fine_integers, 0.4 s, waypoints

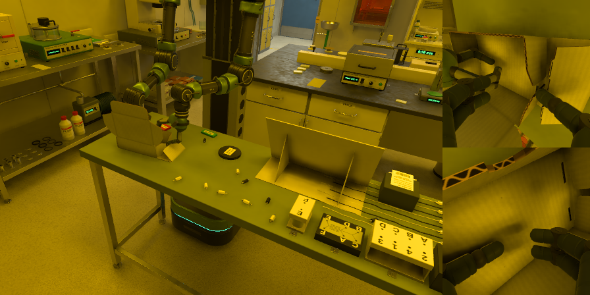R 501 -91 861, 10 42 -90, 18 88 43, 31, tips 0 -23 127, 12 25 130, -12 25 131. L 475 18 926, 18 -60 -78, -4 78 -62, 58, tips 0 34 141, 12 -41 143, -12 -41 142. Base. Camera 1390 814 1608, -75 -41 -52, -50 87 4
50143,-9072,86103,3124,29940,6833,3057,0,-2300,12726,1151,2459,13049,-1152,2475,13083,47521,1844,92623,-1517,28169,-9706,5837,0,3438,14106,1151,-4084,14289,-1152,-4132,14231,0,0,0

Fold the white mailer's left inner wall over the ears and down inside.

49646,-9314,84939,3147,29983,6970,5605,0,-4945,13448,1152,2505,13041,-1152,2487,13075,47046,7566,91471,-2118,29045,-10214,9373,0,7282,13768,1152,-4071,14297,-1151,-4135,14216,-8,32,14
